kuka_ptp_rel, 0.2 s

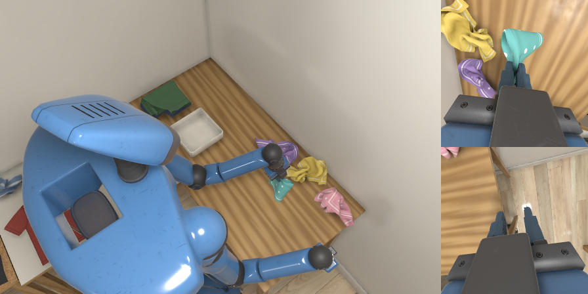R joints 34 6 118 13 -106 -26, 460 -411 959, 37 2 -93, -3 -100 -3, 34. L joints -31 26 93 -2 -107 -62, 542 -55 969, 20 -8 -98, -98 3 -20, 9. Torso joints 713. Base. Camera -26 -515 2378, 28 44 -85, 80 -60 -5

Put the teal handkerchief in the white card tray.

L: PTP_REL {A1 3.43, A2 -2.77, A3 5.23, A4 -1.00, A5 -0.72, A6 -3.80}
L: GRIP(5.2)
